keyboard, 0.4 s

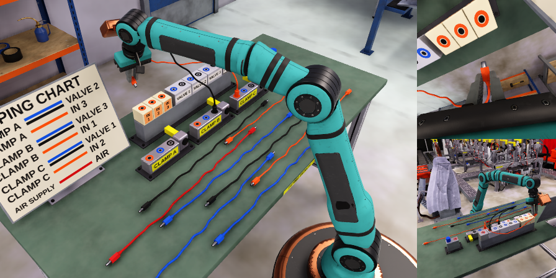R -263 693 1078, -19 94 28, -82 0 -58, 15. Base. Camera 908, 0 67 74, 100 0 0

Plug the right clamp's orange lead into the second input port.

> d27 r25 s21 i9 q9 j9 x14
